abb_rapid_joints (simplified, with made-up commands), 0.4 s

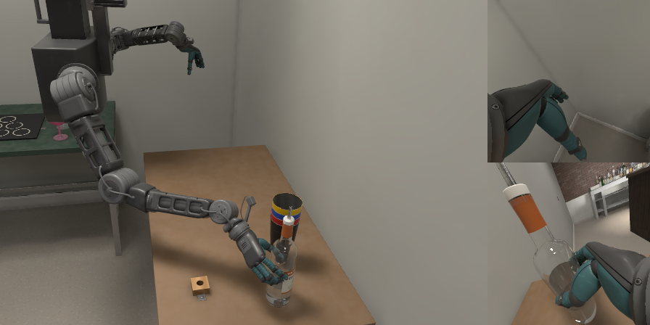R joints 23 26 17 65 -19 -41 106, 648 -685 130, 81 -11 -57, -13 -99 0, 64, tips 16 10 125, 21 90 128, 4 88 125, -12 86 121. L joints -10 81 22 132 51 -99 90, 439 451 335, 13 -4 -99, -55 -84 -4, 96, tips 15 12 123, 21 -106 124, 4 -106 125, -13 -107 122. Torso joints 402. Base. Camera 387 -1527 956, 14 86 -50, 99 -13 6
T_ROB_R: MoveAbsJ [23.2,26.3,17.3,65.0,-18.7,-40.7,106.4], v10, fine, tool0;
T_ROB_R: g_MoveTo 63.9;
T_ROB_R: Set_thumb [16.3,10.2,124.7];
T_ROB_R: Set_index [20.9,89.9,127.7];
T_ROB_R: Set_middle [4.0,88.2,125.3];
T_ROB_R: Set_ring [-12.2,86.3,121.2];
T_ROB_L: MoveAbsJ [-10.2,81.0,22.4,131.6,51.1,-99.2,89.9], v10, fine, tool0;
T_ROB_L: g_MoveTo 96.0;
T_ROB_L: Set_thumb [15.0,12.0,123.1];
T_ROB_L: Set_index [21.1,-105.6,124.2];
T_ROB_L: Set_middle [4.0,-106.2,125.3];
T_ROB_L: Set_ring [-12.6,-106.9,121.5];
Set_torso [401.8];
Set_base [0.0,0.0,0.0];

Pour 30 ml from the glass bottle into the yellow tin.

T_ROB_R: MoveAbsJ [20.7,29.9,13.3,70.8,-25.7,-43.3,99.9], v150, fine, tool0;
T_ROB_R: g_MoveTo 49.0;
T_ROB_R: Set_thumb [18.2,57.3,109.6];
T_ROB_R: Set_index [20.1,70.8,128.2];
T_ROB_R: Set_middle [4.6,65.4,120.8];
T_ROB_R: Set_ring [-12.6,81.9,121.3];
T_ROB_L: MoveAbsJ [-10.1,81.1,22.3,131.6,51.2,-99.0,90.0], v10, fine, tool0;
Set_base [-0.1,0.1,0.0];
